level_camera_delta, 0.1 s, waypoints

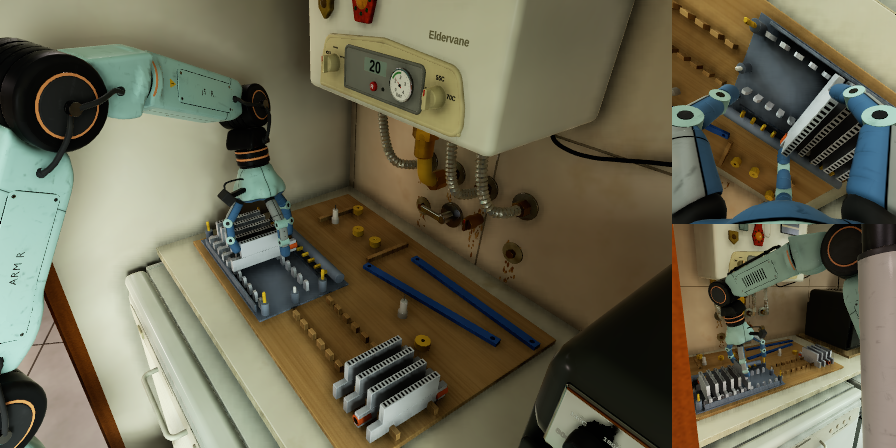R -121 489 721, 15 96 -22, -54 26 80, 111, tips 0 -63 147, 55 31 146, -56 31 146. Base. Camera 580, 1 53 85, 100 -1 0

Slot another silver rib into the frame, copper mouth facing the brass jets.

R498512500500500500485t500500500i485497500m516498501 B500501500
